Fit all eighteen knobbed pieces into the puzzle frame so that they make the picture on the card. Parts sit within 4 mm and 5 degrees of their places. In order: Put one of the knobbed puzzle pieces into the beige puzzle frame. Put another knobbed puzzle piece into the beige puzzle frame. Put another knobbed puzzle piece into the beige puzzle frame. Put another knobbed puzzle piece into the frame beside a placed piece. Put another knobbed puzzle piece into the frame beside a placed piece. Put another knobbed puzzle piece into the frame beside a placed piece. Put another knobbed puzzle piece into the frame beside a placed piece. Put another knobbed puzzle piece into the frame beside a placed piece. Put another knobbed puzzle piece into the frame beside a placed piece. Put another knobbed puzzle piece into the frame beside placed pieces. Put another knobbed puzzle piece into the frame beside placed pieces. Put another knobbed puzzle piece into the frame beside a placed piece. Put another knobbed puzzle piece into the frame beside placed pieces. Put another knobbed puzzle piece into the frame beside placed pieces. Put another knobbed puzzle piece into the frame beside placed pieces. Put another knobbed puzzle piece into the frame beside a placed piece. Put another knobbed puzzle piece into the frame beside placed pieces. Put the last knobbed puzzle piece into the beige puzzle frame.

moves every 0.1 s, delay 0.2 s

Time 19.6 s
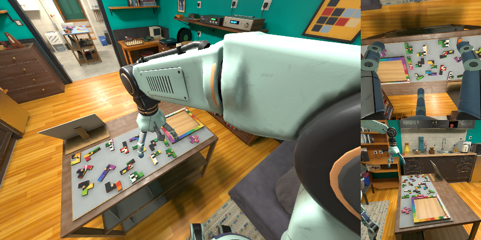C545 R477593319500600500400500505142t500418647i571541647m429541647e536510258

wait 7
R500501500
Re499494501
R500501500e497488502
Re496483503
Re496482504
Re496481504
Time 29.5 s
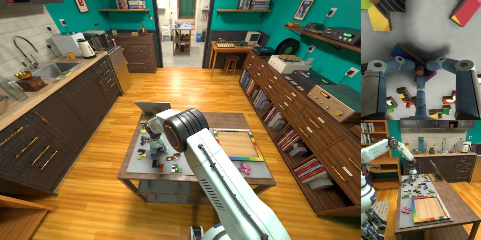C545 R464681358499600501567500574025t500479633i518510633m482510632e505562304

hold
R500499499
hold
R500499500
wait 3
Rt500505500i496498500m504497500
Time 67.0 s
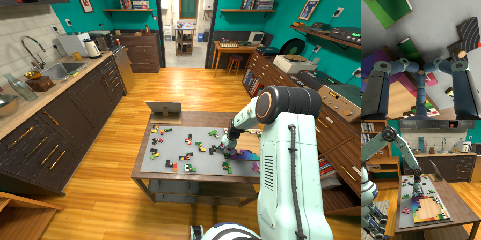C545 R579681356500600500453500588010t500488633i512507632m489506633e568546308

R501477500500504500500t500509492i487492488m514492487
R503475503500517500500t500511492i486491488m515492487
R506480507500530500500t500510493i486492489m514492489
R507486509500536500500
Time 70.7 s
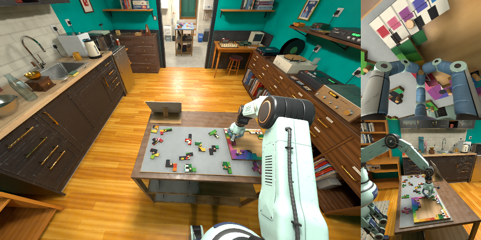C545 R597676376500600499545499411007t500489631i510506631m491505632e576558313

R500505500
R499505500
R499504501
R499504500
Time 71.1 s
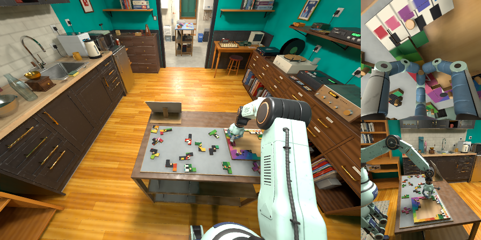C545 R597678376500600499546499411007t500489631i510506631m491505632e576559313

hold
R500501500
hold
hold
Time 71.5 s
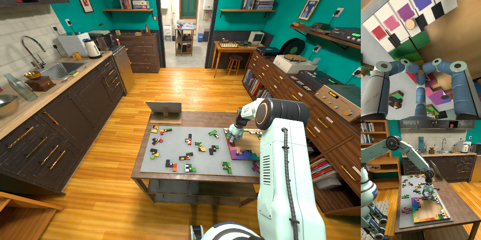C545 R596679377500600499546499411007t500489631i510506631m490505632e576560314

Rt500506496i491495494m509495494
Rt500501499i498499499m502499499
Rt500498500i501501500m499501500
Rt500496500i503502500m497502500
Rt500492501i507504500m493504500
Rt500492501i508504501m492505500
Rt500495501i505503501m494503501
hold
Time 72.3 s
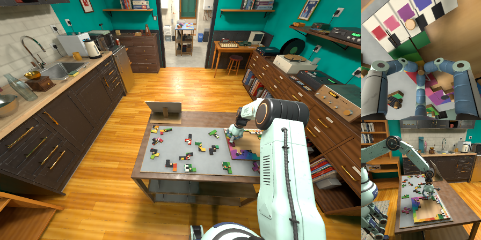C545 R596679377500600499546499411021t500481632i516509632m485509632e576560314

R500496500
R500485500
R494477498499495500500
R480478495499482500500
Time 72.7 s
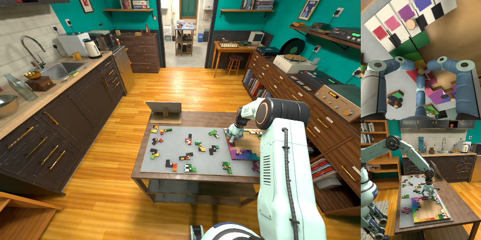C545 R596676377500600499546499411026t500480633i518511632m482510633e576558313

R468483493500471500500
R461488491501465500500
R460493490500464500500
R460496490500464500500
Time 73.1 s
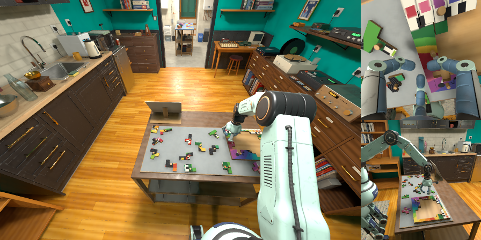C545 R587669374501600499571499429026t500480633i518511632m482510633e572551311

R460498491500464501500
R461499491500464501500
R461501491500463501500
R461502491499464501500
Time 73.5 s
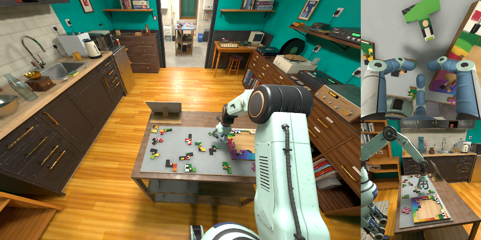C545 R567668370501600500599499484026t500480633i518511632m482510633e560544308

R460503491499464501500
R461505491500464501500
R463506491500467501500
R467508492500470501500
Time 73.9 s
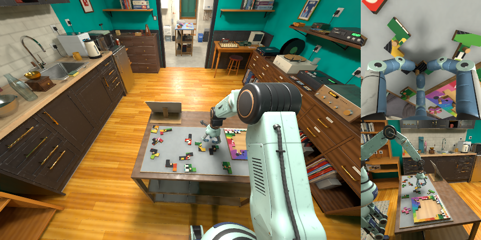C545 R549669366501600500592499538026t500480633i518511632m482510633e551542307

R475511494500476501500
R483514496500485500500
R490513498500492500500
R496508499500496501500
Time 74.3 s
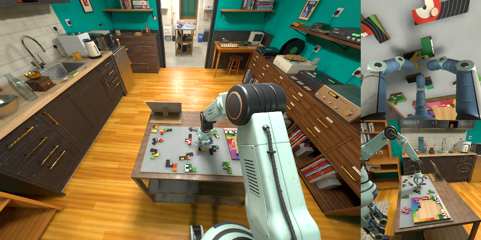C545 R538674364501600500573499568026t500480633i518511632m482510633e545544308

hold
hold
hold
R500507501t500504500i497498500m504498500
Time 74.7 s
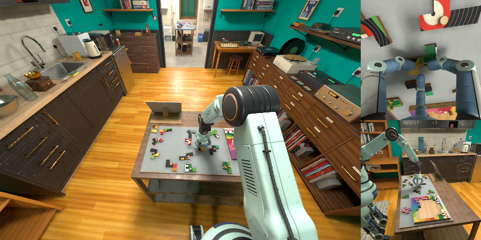C545 R537676364500600500571500571026t500480633i518511632m482510633e544545309

R500514501t500506500i496497500m505498500
R501514501m505498500
R501508501501500500500t500504500i496498500m505497500
R500504500t500504500i496498500m505497500
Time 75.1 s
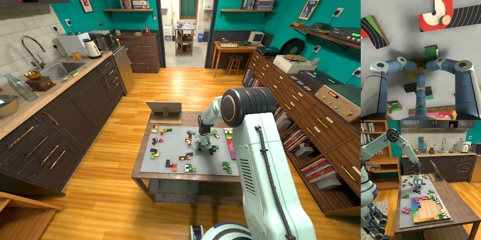C545 R537680364500600500571500571017t500485633i515508632m486508633e544548310

Rt500504500i496498500m505497500
Rt500504500i496498500m505497500
R500498500t500500499i499499500m501499499
R500488500t500504496i494496495m507496494
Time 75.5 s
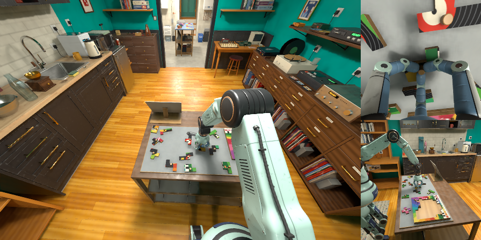C545 R537681364500600501571500571009t500488633i512507633m490506634e544549311

R503478500t500508493i488493490m513493489
R518471503t500512492i485491487m516491486
R536470506t500511493m514492488
R549476508t500509494i488493491m512493490
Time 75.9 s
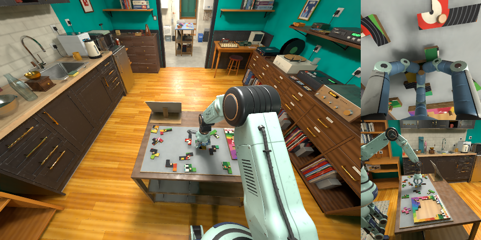C545 R540673364500600501571499571007t500489632i511506632m491505632e547543308

R555484509t500507495i489494492m511493491
R558489509499499499500t500507496i490495493m510494492
R558491509
R560494510t500508495i489494492m511493491
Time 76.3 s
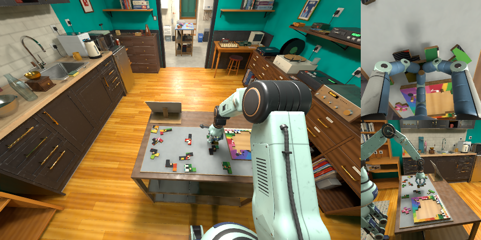C545 R563664368500600501570500571007t500489632i511506632m491505632e558540305

R559496510t500507496i490495493m510494493
R560497510t500507495i489494492m511493491
R560498510500499500500
R559500509t500508495
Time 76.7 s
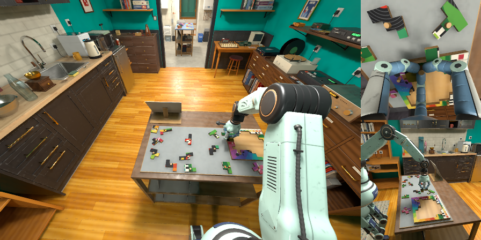C545 R590662371500600500570500572007t500489632i511506632m491505632e571544306

R560501510t500507496i490495493m510494492
R559502510t500507495i489494492
R559504510i490494493
R559506509t500508495i489494492m511493491
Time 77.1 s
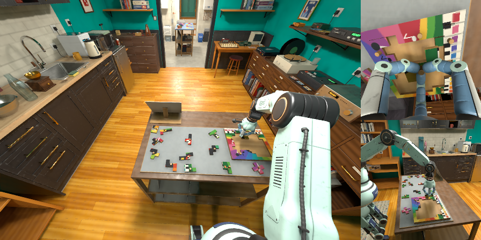C545 R616662375499600500569501572007t500489632i511506632m491505632e585554308

R556509509500499499500t500509494i487493490m513492489
R548513508t500510493i486492489m514491488
R538517507
R522520504
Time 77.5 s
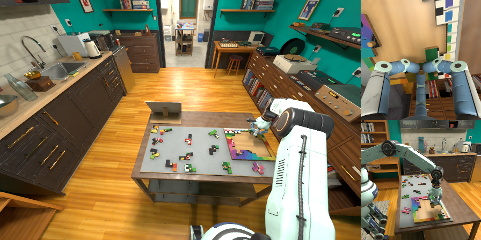C545 R639666378499600499569501573007t500489632i511506632m491505632e597571309

R507520502
R500512501t500509494i488493490m512492490
Rt500507496i490494493m510494492
hold
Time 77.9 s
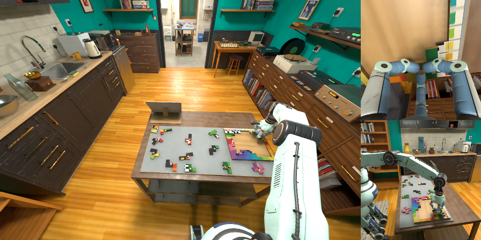C545 R645674379500600499569501573007t500489632i511506632m491505632e601582310

hold
R500501500
R499503500501500500500
R499505499501500499500
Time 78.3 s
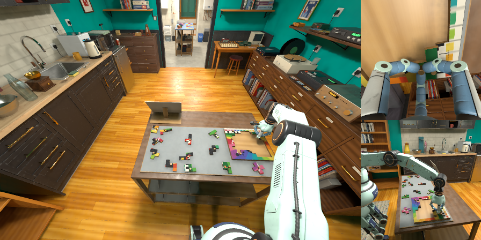C545 R645674379500600500569500573007t500489632i511506632m491505632e601582310

R500506499
R500506500
R500506500
R500505500
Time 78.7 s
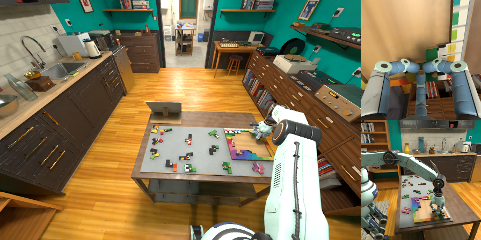C545 R645676379501600501569499573007t500489632i511506632m491505632e601582310

R501505501
R502504501
R501504500
R500503500
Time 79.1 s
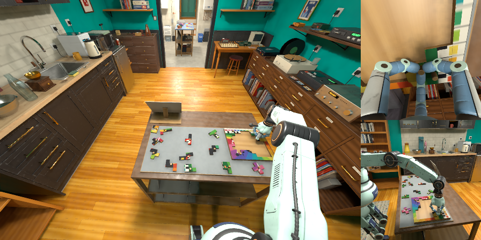C545 R645678379501600501569499573007t500489632i511506632m491505632e601584310

hold
hold
Rt500506496i491495493m508494493
Rt500502499i496498498m504498498
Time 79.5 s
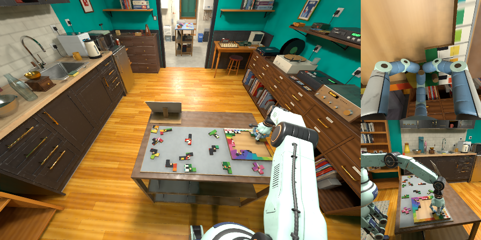C545 R645679379501600501569499573007t500489632i511506632m491505632e601585310

Rt500499500i501500500m499500500
Rt500497500i502501500m498502500
Rt500495500i504502500m496502500
Rt500492501i507504500m492505500
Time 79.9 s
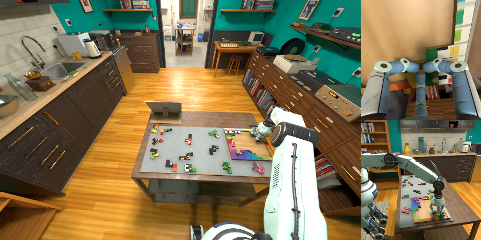C545 R645679379501600501569499573010t500487632i512507632m490506633e601584310

Rt500493500
Rt500496500i503502500m495503500
hold
hold
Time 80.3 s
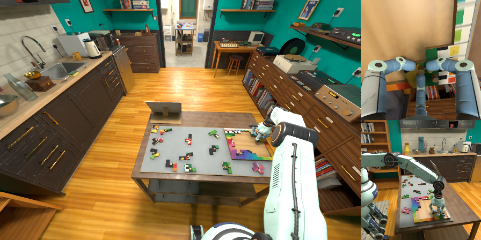C545 R645679379501600501569499573025t500479632i518510632m483510633e601584310

hold
R500491500
R498480500500499500500
R483476495500490500500
R463479489500479500500
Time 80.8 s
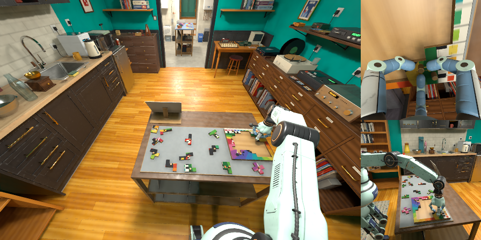C545 R645675379501600501568499573025t500479632i518510632m482510633e601581310

R449485485500471500500
R445491483499468501500
R443495483499467501500
R443497483499467501500
